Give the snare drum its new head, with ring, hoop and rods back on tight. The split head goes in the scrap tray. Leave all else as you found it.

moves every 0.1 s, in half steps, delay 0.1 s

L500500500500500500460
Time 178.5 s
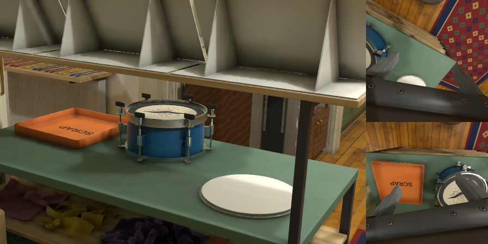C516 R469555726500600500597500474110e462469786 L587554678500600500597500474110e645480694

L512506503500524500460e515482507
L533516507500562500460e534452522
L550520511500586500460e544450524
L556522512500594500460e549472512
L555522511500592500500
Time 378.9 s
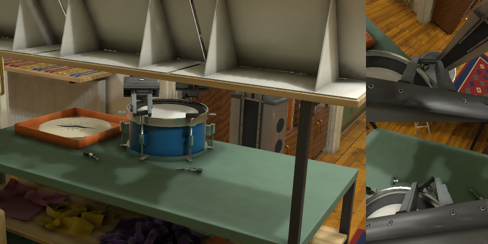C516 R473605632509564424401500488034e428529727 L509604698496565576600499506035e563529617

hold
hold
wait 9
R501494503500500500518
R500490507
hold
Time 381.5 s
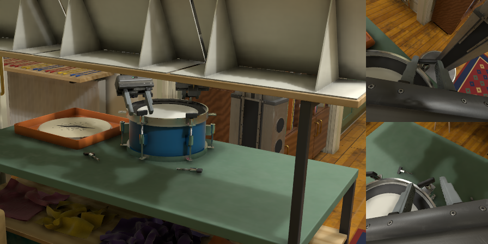C516 R472603633531566431409500459052e425526730 L509604698496565576600499506035e563529617

R503504495497474498500
R503502495498486499500
R501500498
hold
R501498503500500500500
R502498501500500500460
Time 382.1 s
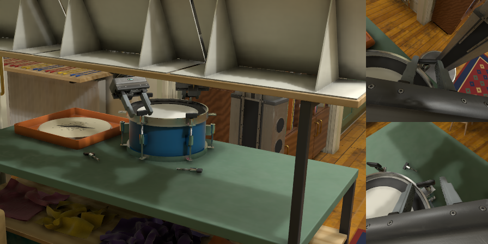C516 R472604632542564436416500445052e426528730 L509604698496565576600499506035e563529617

R502498501500500500460
R502500501500500500460
R500500500500500500460
R500500500500500500490
R500500500500500500490
R500500500500500500490
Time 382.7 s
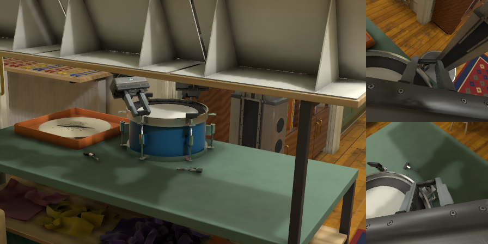C516 R473604633542564436417500445035e426528729 L509604698496565576600499506035e563529617

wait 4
R500500500500510500500
R500500500502520501500
R500500500502524501500
R500500500500524500500
R500500500500522500500
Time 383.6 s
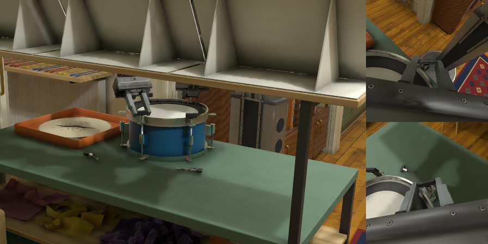C516 R473604633533565431410500457035e425528730 L509604698496565576600499506035e563529617

R500500500500520500500
R500500500498514499500
hold
hold
R500500500500500500511 L502496501502500501511
hold
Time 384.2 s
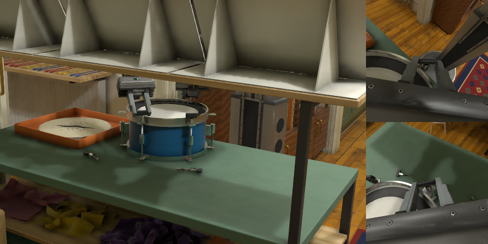C516 R473604633524564428405500468035e425529730 L509604698496565576600499506035e563529617

hold
hold
R502494501 L500500500496496500500
R500468500 L496500502470472495500
R501444506502496504500 L495498504442448487500
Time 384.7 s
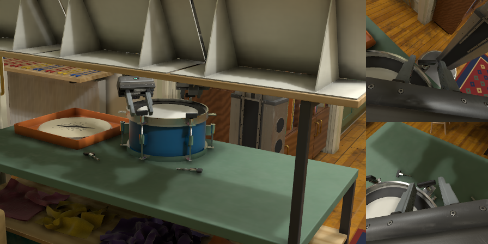C516 R472603633524565428405500468046e425529730 L509604698493568573599499510046e563528617

R512454534518476524500e516410486 L497498505430438479500e409400556
R517480563534456543500e539386465 L493502507430434472500
R515496576542444549500 L485506509436434463500
R514506578546438544500 L481506511443438459500
R514524578547432537500 L486502500462458471500
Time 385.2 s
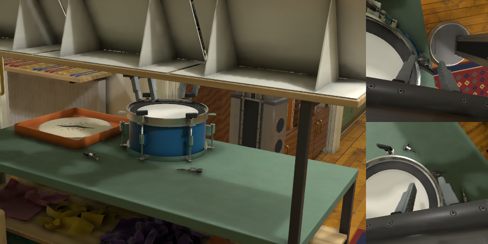C516 R476596645522586454424486437046e431507725 L507604700490598514577498564046e537505637

R515544574545434529500 L500500486481478485500
R512554541530460517500e535520461 L522502469494488494500
R507556512513484506500 L536502459499488497500
R501546503 L524500451500488500500
R498528503 L503500447498488499500e530492465
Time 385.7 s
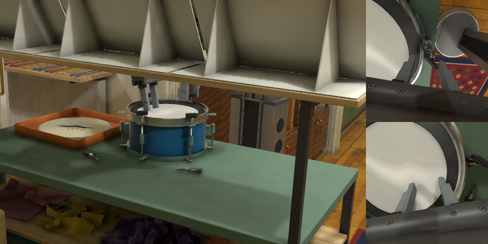C516 R478608657517597486455495411046e443504715 L510605694500600501562499579047e529500649

L475500453498488499500
R502510504 L453500465497486501500
L442500487499486502500
R502510501 L445500512499486502500
L462500533498486503500
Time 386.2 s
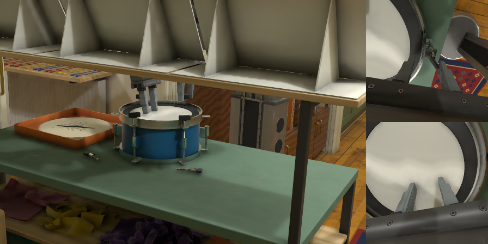C516 R477609657517598486455494411045e443505714 L504605688501600501553498585048e532500645

L485498545498486503500
L522500540499486502500
L547500523499486502500
L561500506501488498500
L560500488504488498500
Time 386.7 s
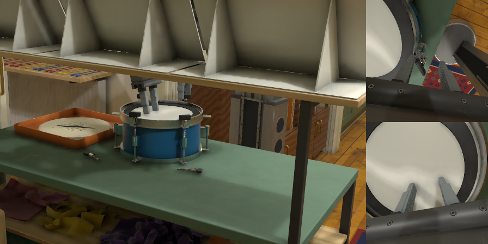C516 R478609658518597487455497411047e443505714 L506605695499600499541501591048e528501650

L539500465503488499500e531494463
L510500447501488498500
L480500454501488498500
L459500471500486500500
L448500493500486500500
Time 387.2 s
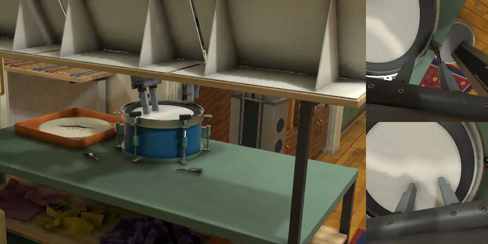C516 R478609658517598487455496411045e443506714 L511605687500600501531499595047e534500642

L447500509497486501500
L462500530499484502500
L482500546498484503500
L512500544499486502500
L542500527500486500500
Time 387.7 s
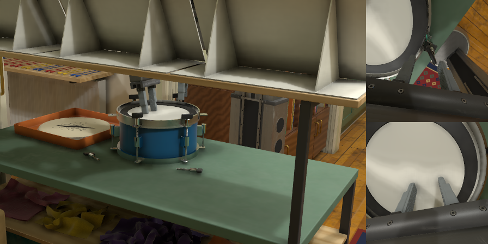C516 R477609658517598486455495411046e443505714 L503605694500600500518500598046e529502648

L556500505502486501500
L555500485501488503500
L537500464500488500500e528494468
L512500451501486498500e532492468
L486500455500486500500e523496475
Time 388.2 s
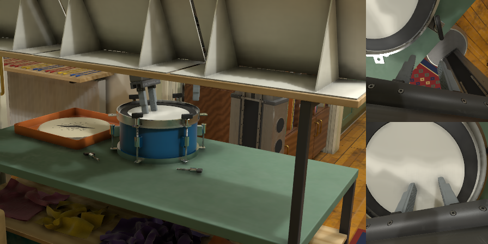C516 R477609658517598486455495411045e443505714 L515605691500600500506500600046e532502644

L465500470500488500500
L453500491500488500500
L453500510500488500500
L470500533500488500500
L491500547500488500500
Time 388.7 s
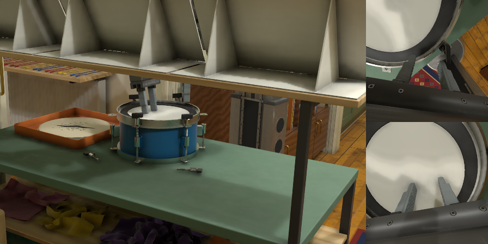C516 R477609658517598486455495411046e443505714 L505605687500600500493500600045e533502643

L518500550502486501500
L542500541503488499500
L552500515500488500500
L553502491500488500500
L538502467500488500500
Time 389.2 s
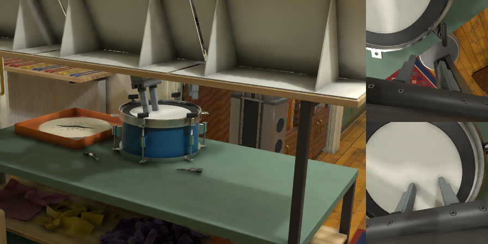C516 R478609658518598487455496411046e443506714 L513605696500600500481500598046e530503647

L518500450501486498500
L490500453501486498500e528494471
L465502466500488500500e512496489
L453500484500488500500e495500508
L450500504500488500500
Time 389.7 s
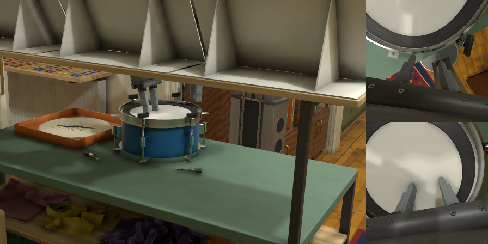C516 R478609658518598487455496411047e443506714 L512605686500600500469500595046e536502640

L463500528500488500500
L485502545500490500500
L511500545
L533500533
L548500514
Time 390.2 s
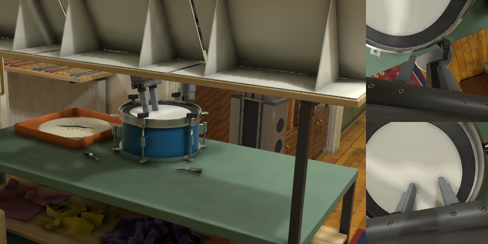C516 R478609658518598487455496411046e443506714 L508605695500600500462500592046e530503647

L549502501
L530502493
hold
L501500498
hold
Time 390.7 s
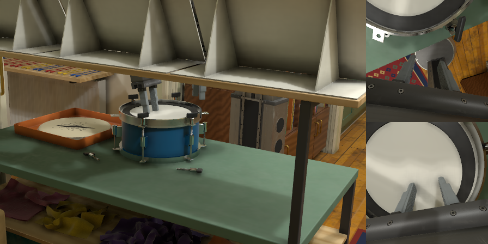C516 R478609658518598487455496411047e443506714 L517605696500600500462500592046e531503646

R499506494 L498498499
R499490494 L499490497
R499472494 L499482497
R501460498 L498478499
R502456501 L501476503
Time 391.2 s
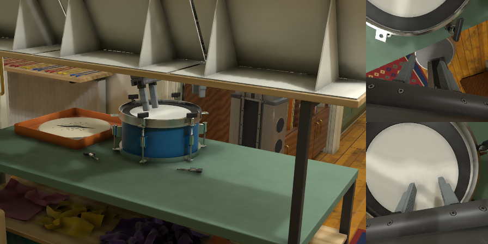C516 R478605657518598486455496411046e443504715 L516602695500600500462500592046e531501646

R502456501 L501474503
R502460501 L500478500
R500476500 L501488498
hold
hold
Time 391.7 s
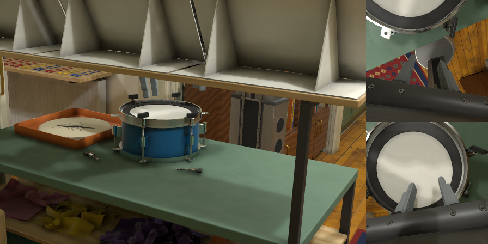C516 R478596658517597486455495411046e443497717 L517597696500600500462500592046e533497646

hold
R462494526504500505500 L501490453e535484468
R424490548506500509500 L502482404
R414490556507494512500 L504480383
R426494557507488512500e466490542 L499486383
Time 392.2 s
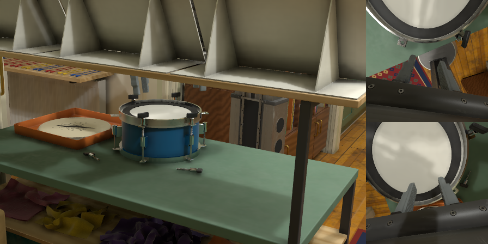C516 R467595665513598489456496410046e439494722 L517594683500600500462500592046e541494639

R446498558507474512500e473492535 L494494384
R467504559504460512500e478498526 L489502388
R490508560504444512500e486498517 L483512389
R508514558504434512500e498494506 L479520389
R515518557505428510500 L477522388
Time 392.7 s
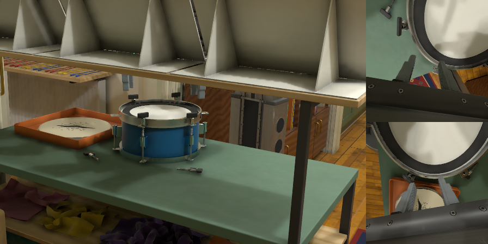C516 R458595680505600496492496400046e432492731 L514595651500600501462500592046e559495624

R518516554506430509500 L477522395
R512508534506458506500 L484514435
R504502512
R501500503500498500500
hold
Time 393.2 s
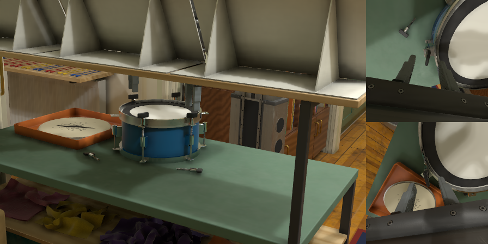C516 R460598689500600500531500405046e434490730 L510598633500600501462500592046e563500621

hold
hold
R500500500
R500514500 L500514500
R501538503 L499538502
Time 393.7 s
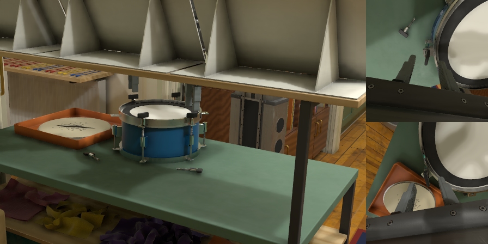C516 R460598689500600500532500405046e434490730 L510599634500600500462500592046e563500621

R499542502e490540489 L499542502
R498522499e494526494 L500522500
hold
hold
hold
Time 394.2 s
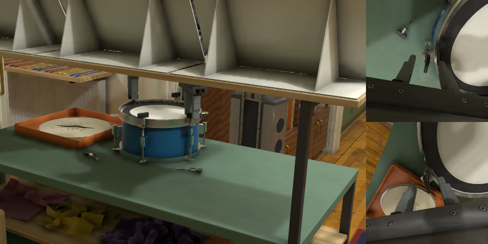C516 R460605689500600500531500405046e432496729 L510605634500600500462500592046e561504620

hold
R500500500500500500460 L498500499500500500460
R500500500500500500460 L498500499500500500460
R500500500500500500460 L500500500500500500460
R500500500500500500473 L502500501500500500470
